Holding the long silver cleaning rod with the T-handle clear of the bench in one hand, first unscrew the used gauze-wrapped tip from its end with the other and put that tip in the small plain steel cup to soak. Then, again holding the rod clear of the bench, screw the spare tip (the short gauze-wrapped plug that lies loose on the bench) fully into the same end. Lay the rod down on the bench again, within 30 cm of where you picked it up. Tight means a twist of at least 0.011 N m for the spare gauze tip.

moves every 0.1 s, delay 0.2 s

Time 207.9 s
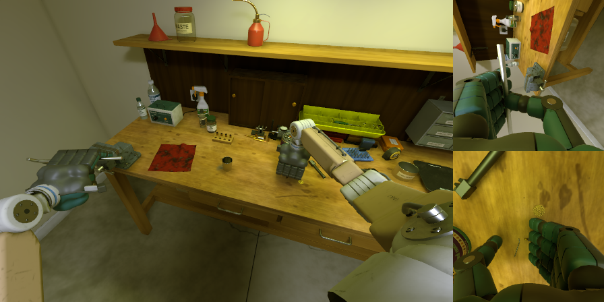C540 R576668403504599510460511409058t500428680i543512684m514512684r486512684l457512684e589596315 L394611356495545589502589455000t500471648i543452685m514452685r486452685l457452685e421623228

R499501488500525501500i500506501m500506501r500506501l500506501
R500501487500526500500i500503502m500503502r500503502l500503502
R500501486499526501500i500498502m500498502r500498502l500498502
R500501485499526501500i500494501m500494501r500494501l500494501
R500501485500526500500i500494501m500494501r500494501l500494501
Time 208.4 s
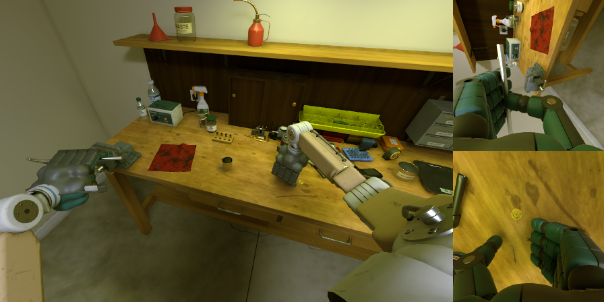C540 R575668398508599508427511432062t500428680i543516682m514516682r486516682l457516682e590598312 L394611356495545589502589455000t500471648i543452685m514452685r486452685l457452685e421623228

R500501485500526500500i500495501m500495501r500495501l500495501
R501501485500526500500i500499501m500499501r500499501l500499501
R501501484500526501500i500505502m500505502r500505502l500505502
R501501484500525501500i500508501m500508501r500508501l500508501
R500501484500524500500i500506500m500506500r500506500l500506500
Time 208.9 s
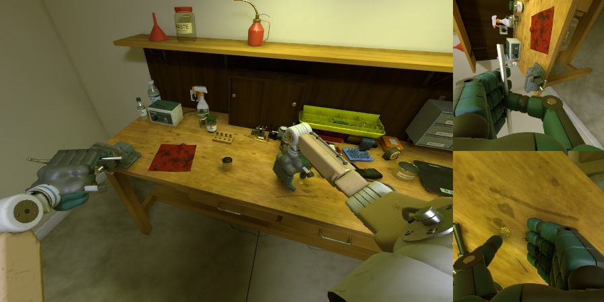C540 R575668391510599503404511474054t500428680i543507683m514507683r486507683l457508683e591600309 L394611356495545589502589455000t500471648i543452685m514452685r486452685l457452685e421623228

R499502486500520500500i500506499m500506499r500506499l500506499
R499502488500516500500i500506499m500506499r500506499l500506499
R500501492500509501500i500507500m500507500r500507500l500507500
Ri500507502m500506502r500506502l500506502
R500500497500501500500i500503503m500503503r500503503l500503503
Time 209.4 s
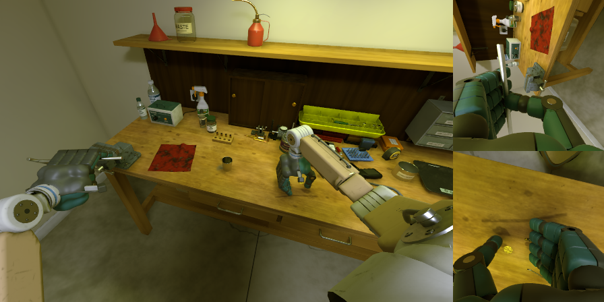C540 R575668385511599499401511513059t500428680i543513682m514513682r486513682l457513682e594601307 L394611356495545589502589455000t500471648i543452685m514452685r486452685l457452685e421623229

Ri500497501m500497501r500497501l500497501
R498502497500502500500i500494501m500494501r500494501l500494501
R499502494500507500500i500494501m500494501r500494501l500494501
R501502489500514499500i500494501m500494501r500494501l500494501
R502502484500521499500i500498501m500498501r500498501l500498501
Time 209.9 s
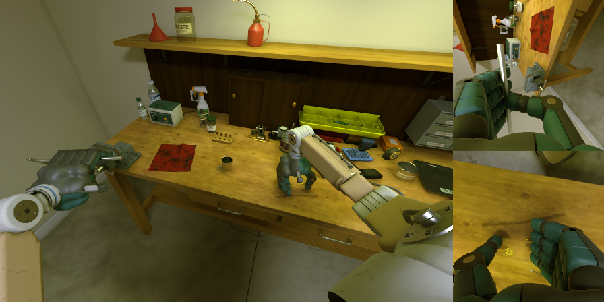C540 R575668385510600498402510517059t500428680i543513683m514513683r486513683l457513683e594600307 L394611356495545589502589455000t500471648i543452685m514452685r486452685l457452685e421623229

R502502481500525500500i500503500m500503500r500503500l500503500
R501502480500527500500i500507500m500507500r500507500l500506500
R501502480500527500500i500506499m500506499r500506499l500506499
R500501479500528500500i500506499m500506499r500506499l500506499
R500501479500529500500i500507500m500507500r500507500l500507500
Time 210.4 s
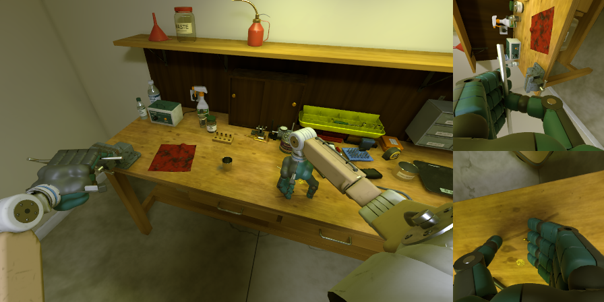C540 R575668379509599495413510548055t500428680i543509683m514509683r486509683l457509683e597601303 L394611356495545589502589455000t500471648i543452685m514452685r486452685l457452685e421623229

R501501480500528500500i500507501m500507501r500507501l500507501
R501501480499528500500i500506503m500506503r500506503l500506503
R501501479499529500500i500500502m500500502r500500502l500500502
R502502478499528500500i500494501m500494501r500494501l500494501
R503503477499528500500i500494501m500494501r500494501l500494501
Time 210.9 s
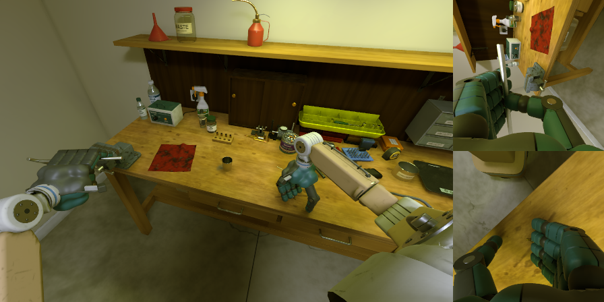C540 R575668370505600492449509586063t500428680i543517682m514517682r486517682l457517682e604600298 L394611356495545589502589455000t500471648i543452685m514452685r486452685l457452685e421623229

R503503477498528500500i500494501m500494501r500494501l500494501
R504503477498528500500i500494500m500494500r500494500l500494500
R504503478498526500500i500496499m500496499r500496499l500496499
R504503481498522500500i500499498m500499498r500499498l500499498
R502503485499518500500i500506499m500506499r500506499l500506499
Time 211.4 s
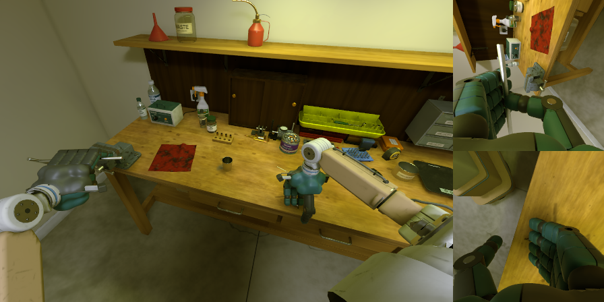C540 R576668359499600491505509599057t500428680i543511684m514511684r486511684l457511684e612597290 L394611356495545589502589455000t500471648i543452685m514452685r486452685l457452685e421623229

R501502490499511500500i500506499m500506499r500506499l500506499
R501501494i500507500m500507500r500507500l500507500
Ri500508501m500508501r500508501l500508501
Ri500508503m500508503r500508503l500508503
Ri500505503m500505503r500505503l500505503
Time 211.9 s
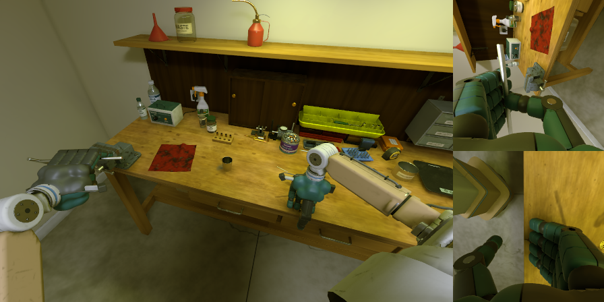C540 R575667356497600491530510595059t500428680i543513682m514513682r486513682l457513682e616594289 L394610358495545589503589455000t500471648i543452685m514452685r486452685l457452685e420622231

Ri500499502m500499502r500499502l500499502
Ri500495501m500495501r500495501l500495501
R502501499i500494501m500494501r500494501l500494501
R501498497i500494501m500494501r500494501l500494501
R501494496i500497500m500497500r500497500l500497500
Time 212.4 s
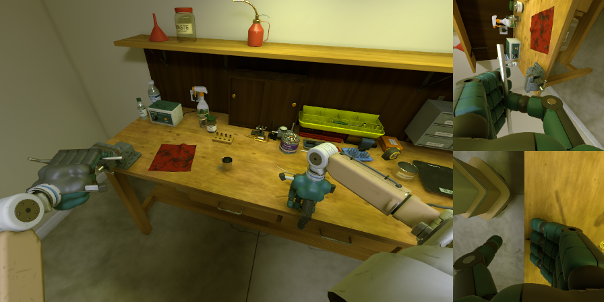C540 R576667356497600491530510595059t500428680i543513683m514513683r486513683l457513683e616594289 L394610359495545589502589455000t500471648i543452685m514452685r486452685l457452685e421622232

R500490496i500501500m500501500r500501500l500501500
R499491498i500504499m500504499r500504499l500504499
hold
Ri500503500m500503500r500503500l500503500
hold
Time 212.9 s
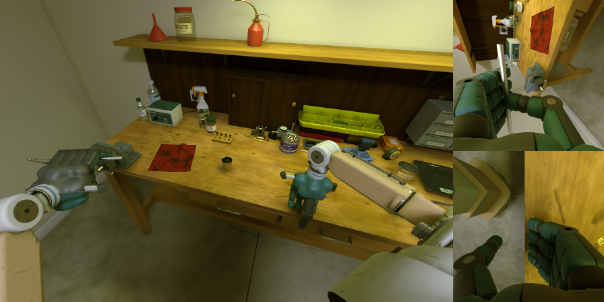C540 R576666355497599490529510595056t500428680i543510684m514510684r486510684l457510684e617593289 L393612356494545589503589455000t500471648i543452685m514452685r486452685l457452685e421623229

R500498498
R500497496505500499500
R499497493511500497500
R498499492517500495500
R498500493522500493500
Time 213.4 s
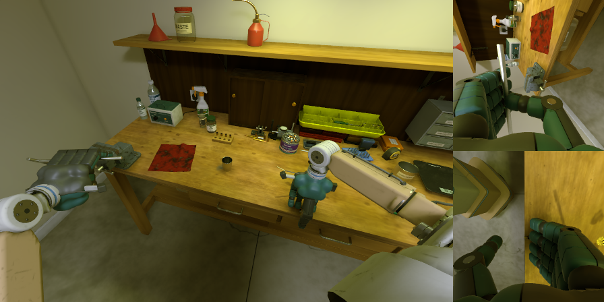C540 R576665353498600493531508595059t500428680i543513684m514513684r486513684l457513684e618592285 L394611356495545589502589455000t500471648i543452685m514452685r486452685l457452685e420622229

R498501494525500493500
R498503495526500492500
R498504496527500492500
R498504496528500492500
R499505496528500491500
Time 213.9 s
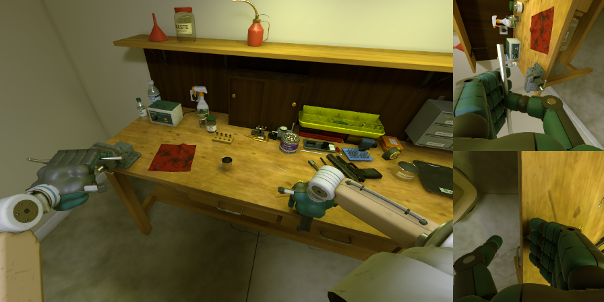C540 R575667353510594533528466590059t500428680i543513684m514513684r486513684l457513684e621598267 L393612356494545589503589455000t500471648i543452685m514452685r486452685l457452685e421623229

R500505497527501491500
R500505497524501492500
R499505497520500493500
R499504498512500496500
R499502498505500498500
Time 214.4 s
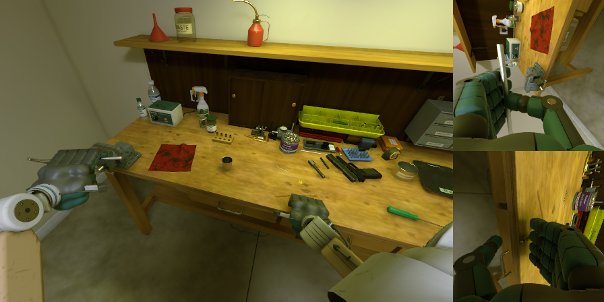C540 R576668354523565572520424562059t500428680i543513684m514513684r486513684l457513684e598614233 L394611358495545589503589455000t500471648i543452685m514452685r486452685l457452685e422622231

hold
hold
hold
hold
R499503499
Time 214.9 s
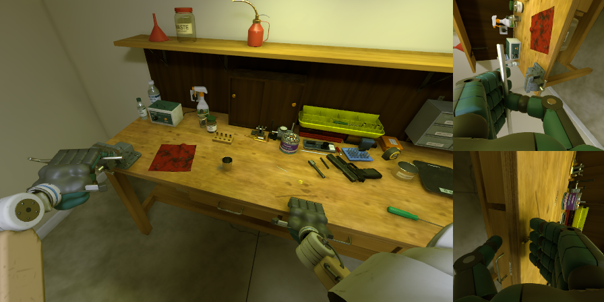C540 R575669354525556579517417553059t500428680i543513684m514513684r486513684l457513684e590616226 L394610359495545589502589455000t500471648i543452685m514452685r486452685l457452685e421622232

R499507499
R499507499
R499506499
hold
R500501498i500500499m500500499r500500499l500500499
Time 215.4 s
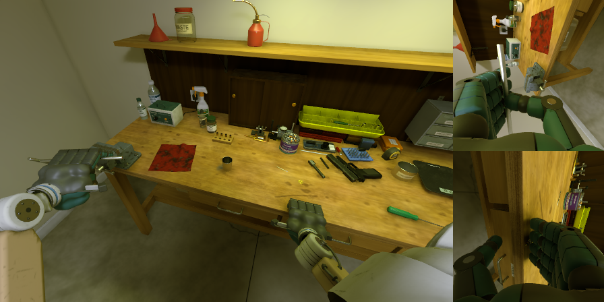C540 R575671354526556579517417553059t500428680i543513684m514513684r486513684l457513684e589617227 L394610359495545589503589455000t500471648i543452685m514452685r486452685l457452685e421622232

hold
Ri500499499m500499499r500499499l500499499
Ri500498499m500498499r500498499l500498499
R500500496i500497499m500497499r500497499l500497499
R499500493i500496500m500496500r500496500l500496500
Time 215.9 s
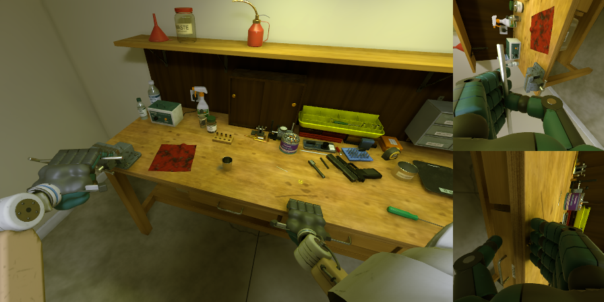C540 R575672354525555579517417553061t500428680i543514683m514514683r486514683l457514683e588617227 L394611359495545589503589455000t500471648i543452685m514452685r486452685l457452685e421622232

R498501490i500497500m500497500r500497500l500497500
R497501488
R498501488i500498500m500498500r500498500l500498500
R499501490r500497499
Ri500497499m500497499l500497499
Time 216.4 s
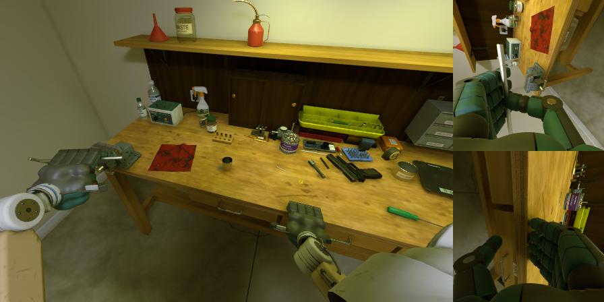C540 R574672351525555579517417553060t500428680i543514684m514514684r486514684l457514684e586616223 L394610359495545589502589455000t500471648i543452685m514452685r486452685l457452685e421622232

Ri500498499m500498499r500498499l500498499
Ri500499499m500499499r500499499l500499499
Rl500500499
Rt500509501i500500499m500500499r500500499
R500501497t500511501
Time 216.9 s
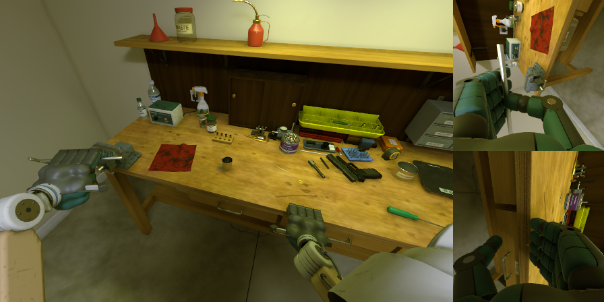C540 R573672349525555579517417553060t500428680i543514684m514514684r486514684l457514684e585616221 L394611359495545589503589455000t500471648i543452685m514452685r486452685l457452685e421622232

Rt500511501
Rt500511500i500497499m500497499r500497499l500498499
Rt500511500i500496499m500496499r500496499l500496499
Rt500510500
Rt500509501i500496500m500496500r500496500l500496500
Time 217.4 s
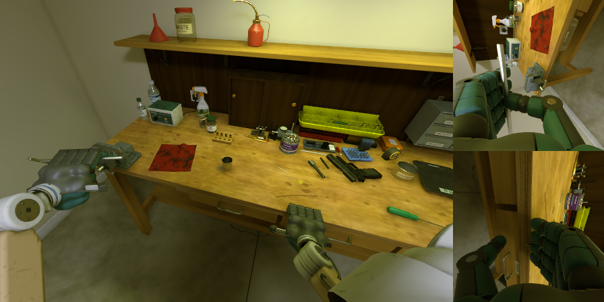C540 R573672349525555579517417553051t500438681i543515684m514515684r486515684l457515684e584616221 L394610359495545589503589455000t500471648i543452685m514452685r486452685l457452685e421622232

Rt500507501i500497500m500497500r500497500l500497500
Rt500507501
Rt500507500
Rt500507501i500498499m500498499r500498499l500498499
Rt500507500i500499499m500499499r500499499l500499499
